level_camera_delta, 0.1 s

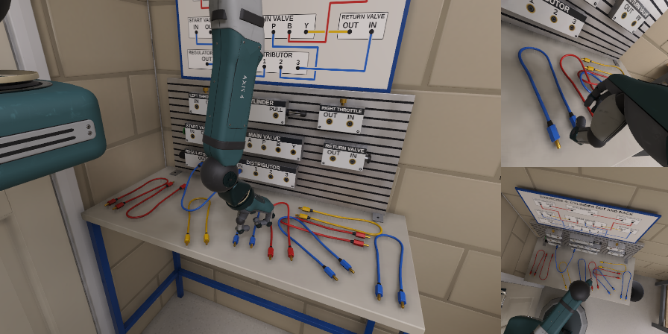R 18 427 577, -9 99 13, 88 2 47, 13, tips 18 27 106, 18 67 108, 6 44 74. Camera 466, 1 39 92, 100 -2 0

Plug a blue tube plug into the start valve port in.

R500510499501501500500t500500500i500500500m500500500
